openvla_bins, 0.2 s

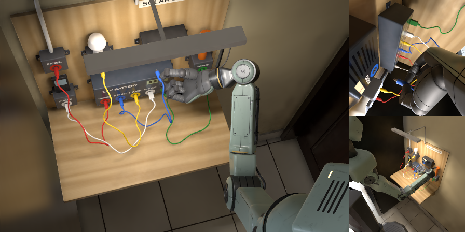R -48 -111 1392, -98 -12 -18, -22 48 85, 0, tips 23 43 129, 25 67 131, 8 54 76, -13 51 67. Base. Camera 2405, 7 -43 -90

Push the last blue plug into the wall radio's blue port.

128 128 128 128 128 128 0 128 127 128 128 128 128 128 128 128 128 128 128 128 128 128
